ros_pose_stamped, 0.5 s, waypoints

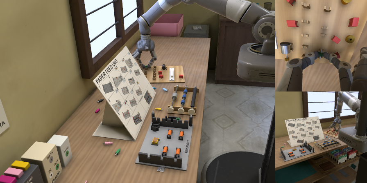R 724 -225 38, 2 1 -100, 93 37 2, 14, tips 0 -21 176, 30 122 159, 0 16 178, -30 122 159. Base. Camera 146 1275 686, 35 -81 -46, -93 -37 -6
pose: {position: {x: 0.7240, y: -0.2247, z: 0.0377}, orientation: {x: 0.560, y: 0.828, z: 0.011, w: 0.006}}
gripper: {position: 0.0135}
thumb: {thumb_x: 0.0000, thumb_y: -0.0206, thumb_z: 0.1759}
index: {index_x: 0.0303, index_y: 0.1218, index_z: 0.1594}
middle: {middle_x: 0.0000, middle_y: 0.0162, middle_z: 0.1781}
ring: {ring_x: -0.0303, ring_y: 0.1222, ring_z: 0.1593}
base: {forward: 0.0000, left: 0.0000, turn_left: 0.000}

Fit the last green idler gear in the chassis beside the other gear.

pose: {position: {x: 0.7242, y: -0.2247, z: 0.0572}, orientation: {x: 0.560, y: 0.828, z: 0.011, w: 0.006}}
gripper: {position: 0.0000}
thumb: {thumb_x: 0.0000, thumb_y: -0.0110, thumb_z: 0.1722}
index: {index_x: 0.0303, index_y: 0.1069, index_z: 0.1697}
middle: {middle_x: 0.0000, middle_y: 0.0012, middle_z: 0.1721}
ring: {ring_x: -0.0303, ring_y: 0.1059, ring_z: 0.1709}
base: {forward: -0.0001, left: 0.0000, turn_left: 0.000}
